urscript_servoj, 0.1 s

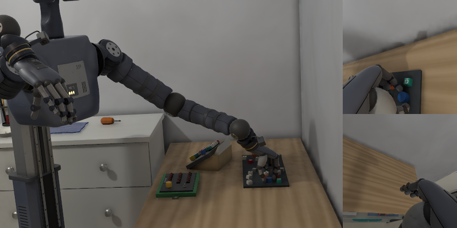R joints 37 100 -15 117 -88 72 -155, 436 -428 442, 0 0 -100, 100 0 0, 96, tips 15 -12 123, 21 106 124, 4 106 125, -13 107 122, -28 104 102. L joints 33 40 -41 70 14 -72 82, 592 446 26, 0 0 -100, -53 -85 0, 15, tips 15 -26 124, 15 -68 126, 6 -43 74, -10 -40 66, -21 -39 60. Torso joints 794. Base. Camera 1296 -1282 675, -53 83 -21, 85 52 -7
servoj([0.6433, 1.7469, -0.2651, 2.0425, -1.5309, 1.2541, -2.6994]) # right
rq_move(0) # right
set_thumb([0.015, -0.012, 0.123]) # right
set_index([0.021, 0.106, 0.124]) # right
set_middle([0.004, 0.106, 0.125]) # right
set_ring([-0.013, 0.107, 0.122]) # right
set_little([-0.028, 0.104, 0.102]) # right
servoj([0.5840, 0.7001, -0.7193, 1.2168, 0.2435, -1.2568, 1.4247]) # left
rq_move(215) # left
set_thumb([0.015, -0.026, 0.124]) # left
set_index([0.015, -0.068, 0.126]) # left
set_middle([0.006, -0.043, 0.074]) # left
set_ring([-0.010, -0.040, 0.066]) # left
set_little([-0.021, -0.039, 0.060]) # left
set_torso([0.794])
set_base([0.000, 0.000, 0.0000])

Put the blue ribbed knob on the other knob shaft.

servoj([0.5849, 0.6981, -0.7200, 1.2138, 0.2421, -1.2552, 1.4249]) # left
rq_move(217) # left
set_thumb([0.014, -0.025, 0.124]) # left
set_index([0.015, -0.066, 0.126]) # left
set_base([0.000, 0.000, -0.0001])
